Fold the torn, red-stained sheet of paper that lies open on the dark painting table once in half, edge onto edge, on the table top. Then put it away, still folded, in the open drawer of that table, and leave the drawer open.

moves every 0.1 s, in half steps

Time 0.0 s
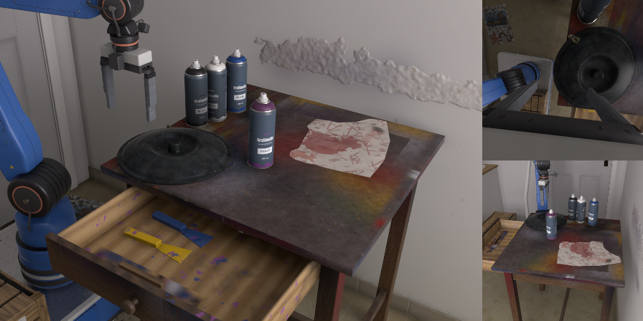C530 R430647568501600499584499445128

R497496499
R513484490500504500500
R537464479500510500495
R557448470500516500500
R569438468500520500492
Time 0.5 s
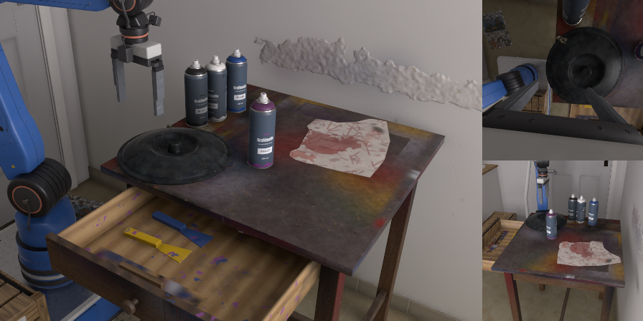C530 R437641564500600499580499440123

R579436466500522500500
R583438466500524500496
R589444468500524500500
R596448470499526498496
R600458470500528500500
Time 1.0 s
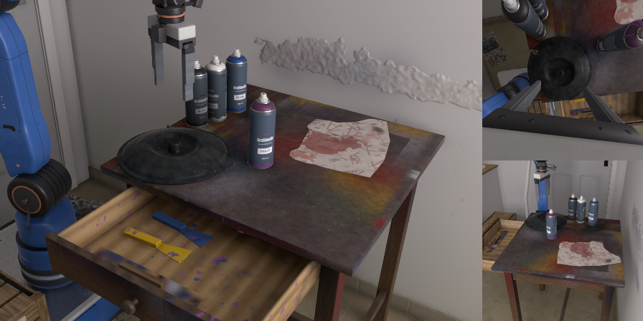C530 R462625555500600499563499423111

R603470471500530500496
R606482474500530500500
R610490479499530498495
R611496485499530498500
R610498489499530498496
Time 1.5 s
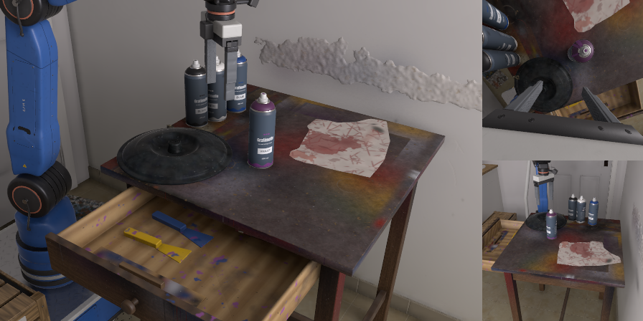C530 R491622549500600499540500408098

R610498494499532498500
R611498498499532498495
R612498504502530499500
R611498507502530499496
R610504509499530498500
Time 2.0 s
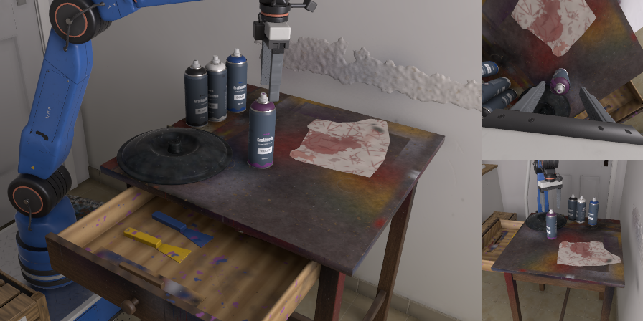C530 R518622549499600500515500401089

R607514514499530498496
R603528519500528500500
R598544518502526499497
R590556519501526497500
R583564522499524498497
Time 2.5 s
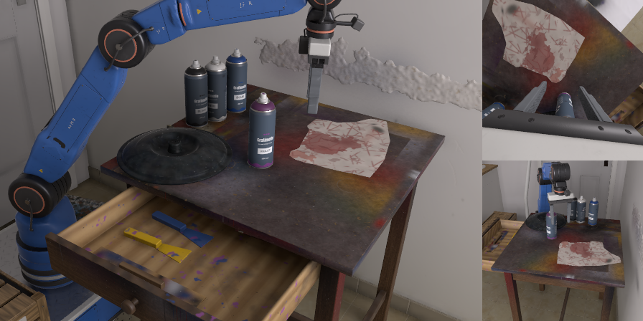C530 R547633554499600500487500401079

R577570525499522498500
R572576522499520498500
R566576523502518499500
R560576525502516499496
R550572523499514498500
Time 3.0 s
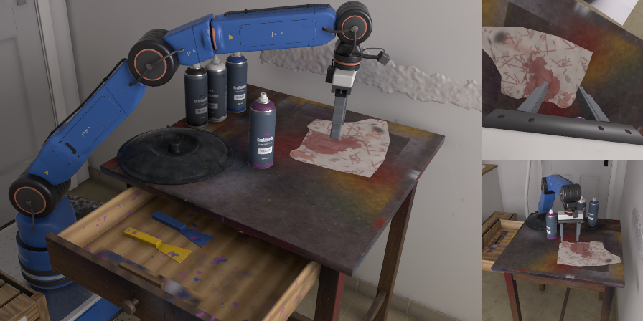C530 R566654560499600500470500404075

R541562522499512498500
R528540516
R512516508
hold
hold
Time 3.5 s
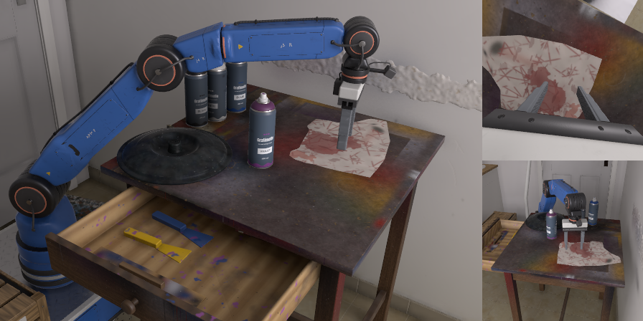C530 R571662563500600500467500406075

R497496499500502500500
hold
R497500499
R495514498
R493532499
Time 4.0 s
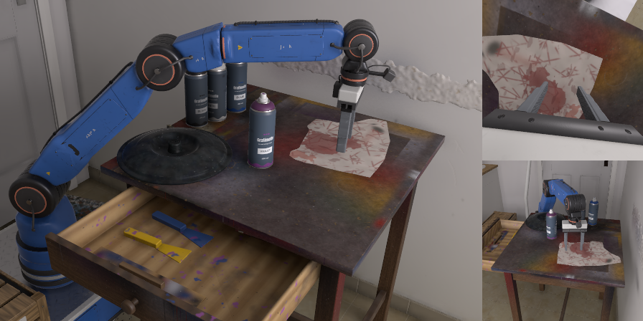C530 R571665563500600500466500406075

R493536499
R497530499
R497522499
R497516499
R497506499
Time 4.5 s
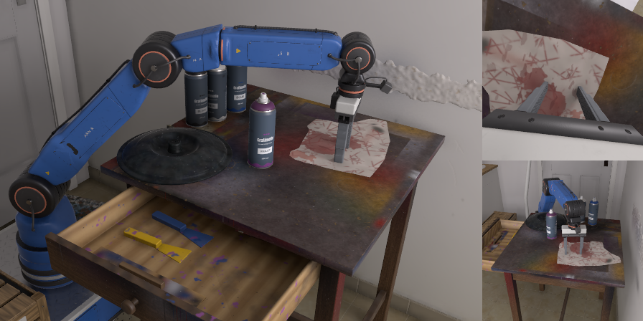C530 R570672562500600500466500406075

hold
R497506499500500500500
hold
hold
R488504470500502500500
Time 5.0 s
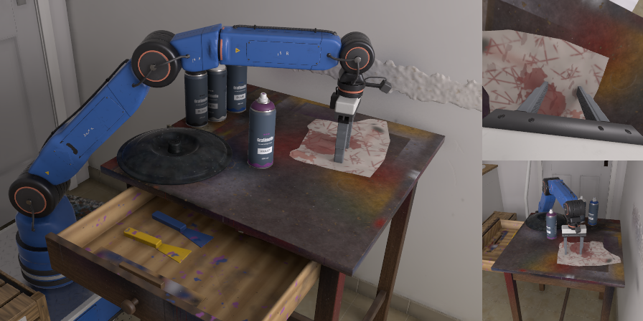C530 R570672562500600500466500406075

R475502439500504500500
R463502416500506500500
R461502410501506502500
R457502405501508502500
R454502404500508500500
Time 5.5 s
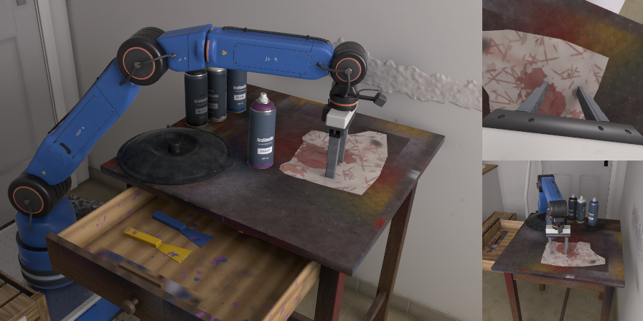C530 R562672543500600500461500408075

R450502404500508500500
R449502402500508500500
R447502403500508500500
R445502403501506502500
R442502405501506502500
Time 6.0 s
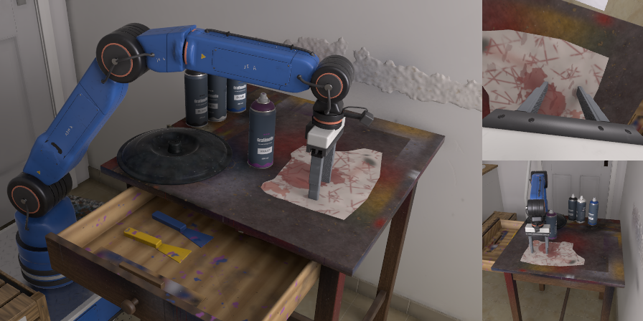C530 R548672516500600500455500411074

R442502405500508500500
R439502408500508500500
R437502409500508500500
R435502410501508502500
R433502411501508502500
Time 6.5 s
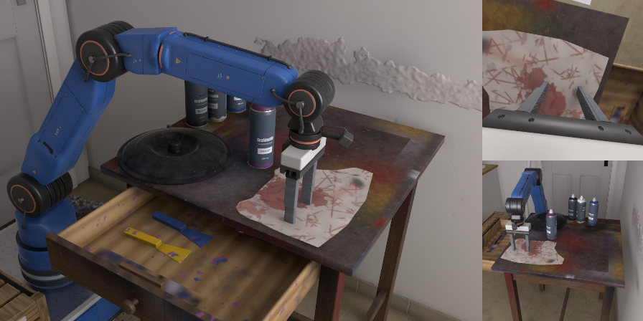C530 R533672493500600500449500414074

R432502413500508500500
R434502417500508500500
R451502438
R470500463501502502515
R484488481
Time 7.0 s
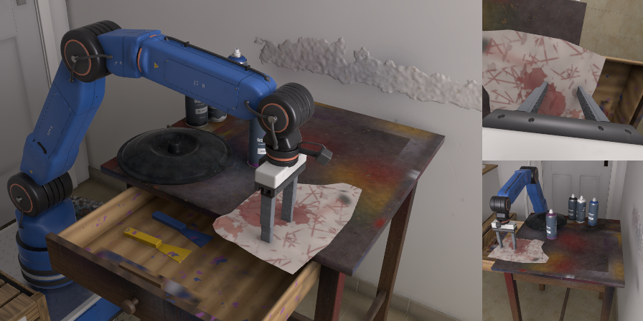C530 R521672478500600500445501416075

R489476483500502500532
R486468482
R480470473503500497540
R473480461515498489536
R467492451529500482513
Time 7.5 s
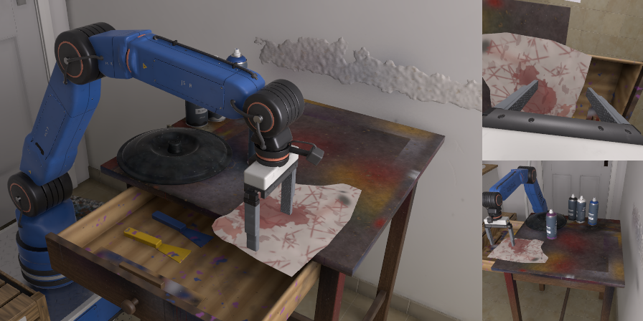C530 R516666470505600508445509417128

R473502461540500475500
R485508480544500471496
R501520502546500470500
R509530516548500470488
R516536528548500470500
